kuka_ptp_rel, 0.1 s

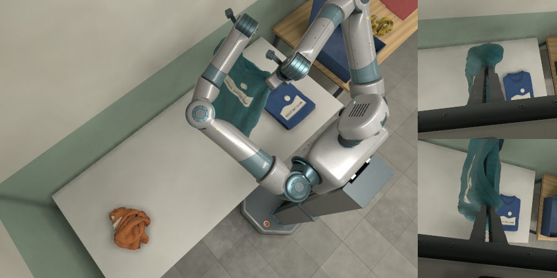R joints 133 14 -88 118 113 -97 102, 439 -15 1476, 38 -19 -91, -3 -98 19, 7. L joints 108 16 -74 89 88 -94 75, 665 -13 1477, 38 -19 -91, -3 -98 19, 6. Torso joints 938. Base. Camera 152 584 2425, 26 -23 -94, -68 -74 -1

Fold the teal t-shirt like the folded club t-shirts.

R: PTP_REL {A1 0.01, A2 -0.55, A3 -0.06, A4 -0.45, A5 0.00, A6 -0.05, A7 0.02}
L: PTP_REL {A1 -0.09, A2 0.47, A3 0.10, A4 0.30, A5 0.06, A6 0.05, A7 -0.12}
L: GRIP(6.6)
SET_base({forward -0.1, left -0.6, turn_left 0.00})
